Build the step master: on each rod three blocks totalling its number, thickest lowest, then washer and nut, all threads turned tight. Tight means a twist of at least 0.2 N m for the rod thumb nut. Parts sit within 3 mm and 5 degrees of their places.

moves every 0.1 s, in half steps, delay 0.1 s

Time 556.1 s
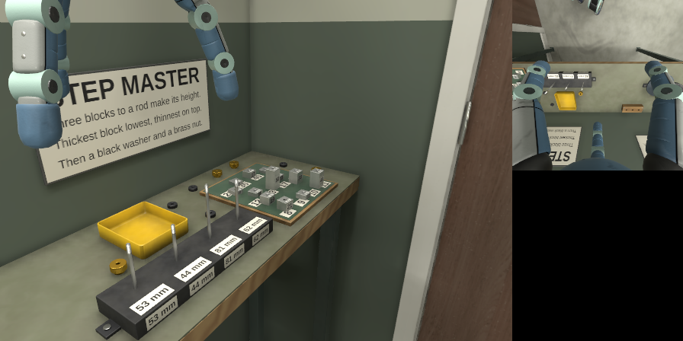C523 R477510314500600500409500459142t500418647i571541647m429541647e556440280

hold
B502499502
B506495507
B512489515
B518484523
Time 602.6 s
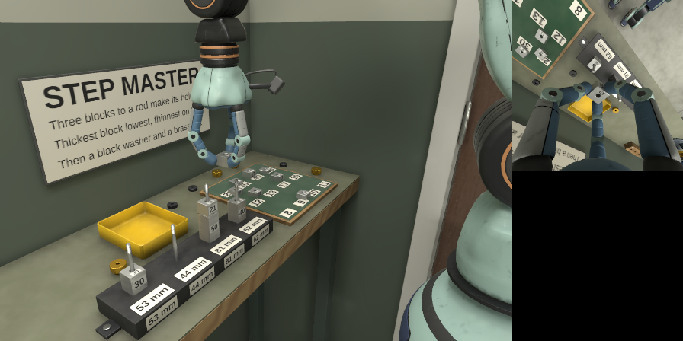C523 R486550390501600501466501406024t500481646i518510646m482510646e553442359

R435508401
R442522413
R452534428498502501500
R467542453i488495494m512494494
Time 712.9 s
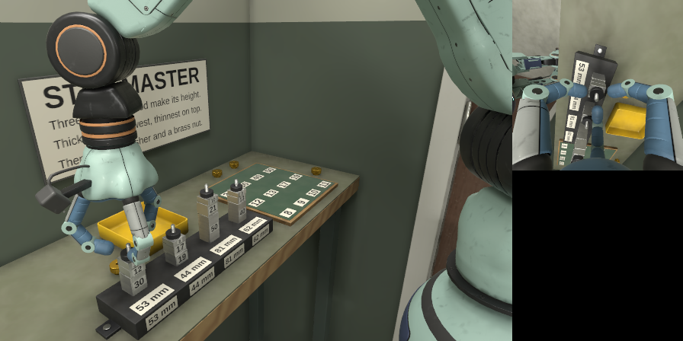C523 R459567349500600497436502577033t500475633i521512632m479512632e528453352

R500484500
R500494500
hold
hold
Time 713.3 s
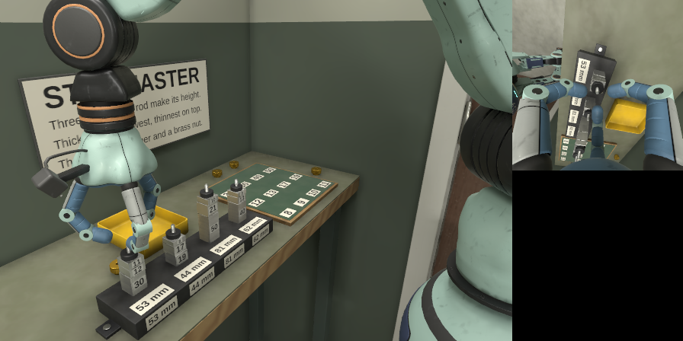C523 R459563349500600497436502577033t500475633i521512632m479512632e530451352

Ri500501501m499501501
Rt500494506i506504506m494504506
Rt500480513i521512514m479513514
Rt500458515i534519515m466519515
Rt500457508i538522508m462522508
Rt500468501i527515501m473515501
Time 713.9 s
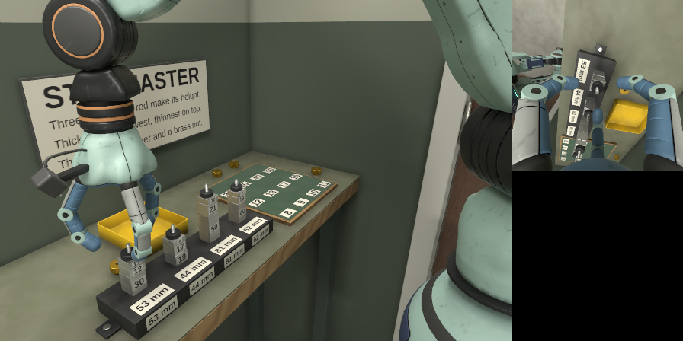C523 R459563349500600497436502577077t500453646i540523646m460524646e530451352

Rt500482497i517510497m483510497
Rt500491498
Rm495503499
Rm498501500
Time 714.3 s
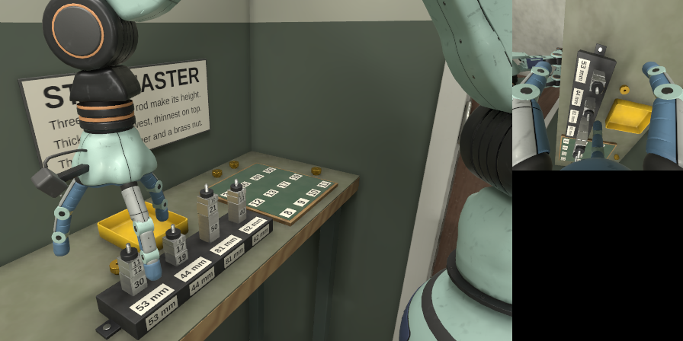C523 R459563349500600497436502577142t500419647i569540647m431540647e530451352

hold
Rt500509500i493496500m508495500
R500496500500498500500t500513500i489494500m511494500
R498490501500496500500t500512500i490494500m510494500
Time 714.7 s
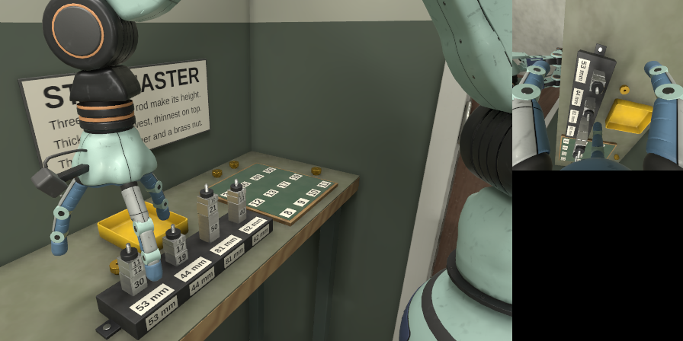C523 R459563349500600497436502577142t500420647i568539647m431540647e530451352

R497484503500494500500t500508500i490494500m509495500
R495482508500492500500t500506500i490494500m510494500
R490484514500488500500t500505500i490494500m510494500
R484490521500484500500t500506500i490494500m510495500
